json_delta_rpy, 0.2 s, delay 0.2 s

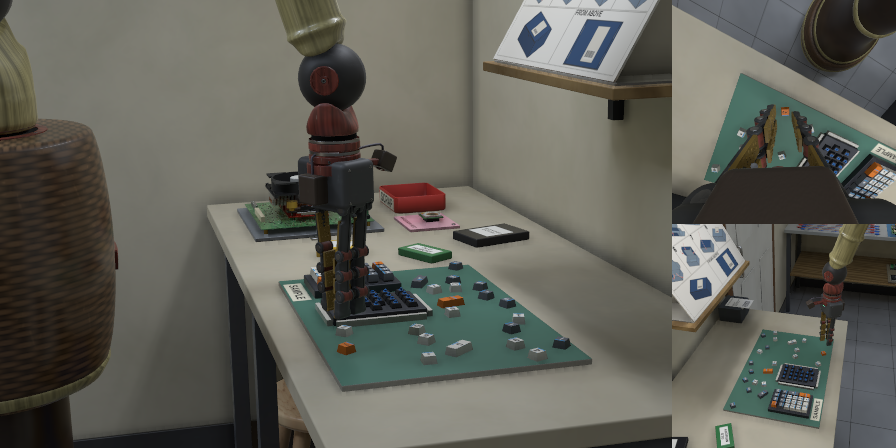R 465 -234 85, 0 0 -100, -44 90 0, 25. Base. Camera 131 -1502 483, 25 94 -23, 96 -26 -3

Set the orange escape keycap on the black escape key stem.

{"arm": {"position": {"x": 1.8, "y": 1.2, "z": -5.8}}}
